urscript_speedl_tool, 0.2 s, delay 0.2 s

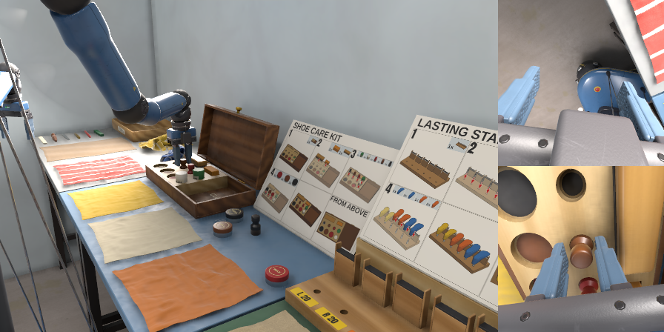R -242 473 1501, 0 100 -1, 84 0 55, 34. L -845 381 1535, 0 100 0, 98 0 -21, 94. Base. Camera 548, 0 31 95, 100 0 0

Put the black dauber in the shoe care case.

speedl(in_tool([-0.169, -0.008, -0.043, 0.00, 0.00, 0.00]), a=5) # right
rq_move(164) # right
speedl(in_tool([0.000, 0.000, 0.000, 0.00, 0.00, 0.00]), a=5) # left
rq_move(0) # left
set_base([0.000, 0.000, 0.00])
